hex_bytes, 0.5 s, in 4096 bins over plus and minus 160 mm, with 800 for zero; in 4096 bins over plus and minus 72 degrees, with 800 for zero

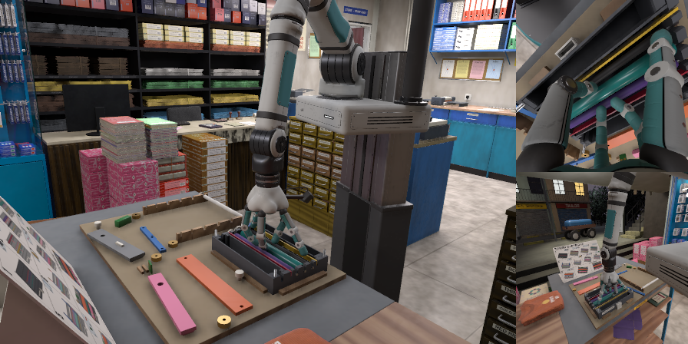R 32 425 860, 2 100 -2, -80 0 -60, 30, tips 0 -25 146, 99 -32 140, 14 17 145, -14 17 144, -100 -32 140. Base. Camera 485, 1 27 96, 100 -2 0

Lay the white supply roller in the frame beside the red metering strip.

48974B6897FE7F17FFC9480081380886E7DA7A27F280D8038008008007797D6792800800800
